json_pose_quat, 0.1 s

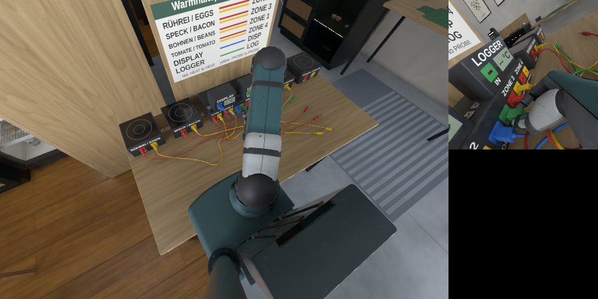R 493 -295 840, 95 2 -33, -2 -99 -11, 4, tips 12 33 125, 16 59 127, 6 45 63. Base. Head -31 62. Camera -6 140 1579, 40 -24 -88, -51 -86 0
{"arm": {"position": [0.493, -0.295, 0.840], "rotation": [0.040, -0.813, 0.040, -0.579], "gripper": 0.004, "thumb": [0.012, 0.033, 0.125], "index": [0.016, 0.059, 0.127], "middle": [0.006, 0.045, 0.063]}, "base": [0.000, 0.000, 0.000], "head": [-0.538, 1.082]}

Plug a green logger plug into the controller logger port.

{"arm": {"position": [0.495, -0.295, 0.840], "rotation": [0.039, -0.813, 0.040, -0.579], "gripper": 0.000, "thumb": [0.017, 0.057, 0.117], "index": [0.020, 0.034, 0.117]}, "head": [-0.536, 1.082]}
